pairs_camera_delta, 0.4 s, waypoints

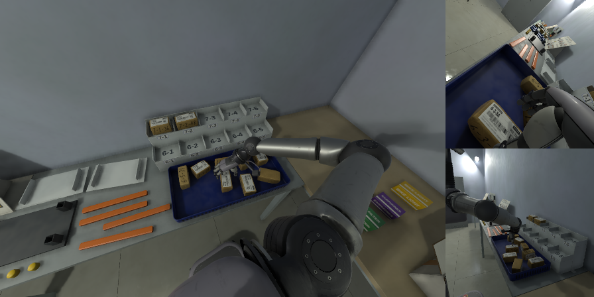R 16 120 663, -1 62 79, -99 10 -9, 67, tips 13 -1 105, 18 79 106, 4 80 105, -11 80 102. Base. Head -29 52. Camera 686, 0 -62 -79

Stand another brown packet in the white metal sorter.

position x=-1 y=+16 z=+19 rotation rx=+0.3 ry=+0.3 rz=+0.1 grip=-5 thumb thumb_x=+0 thumb_y=+6 thumb_z=+1 index index_x=+0 index_y=-2 index_z=+0 middle middle_x=+0 middle_y=-2 middle_z=+0 ring ring_x=+0 ring_y=+0 ring_z=+0
